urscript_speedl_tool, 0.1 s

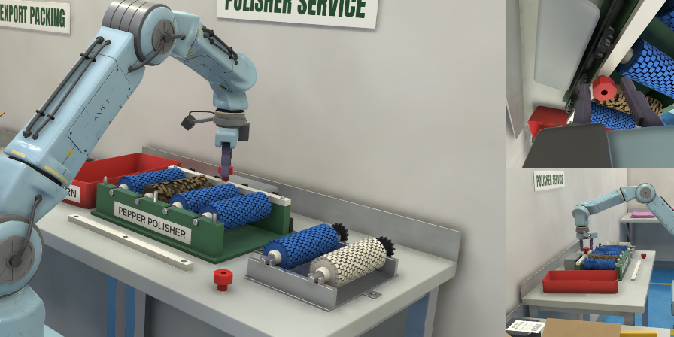R -33 301 1341, 1 100 1, -4 1 -100, 41. Camera 404, 2 22 98, 100 -7 0

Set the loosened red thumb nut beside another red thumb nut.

speedl(in_tool([0.040, 0.010, -0.002, 0.00, 0.02, 2.06]), a=5)
rq_move(108)
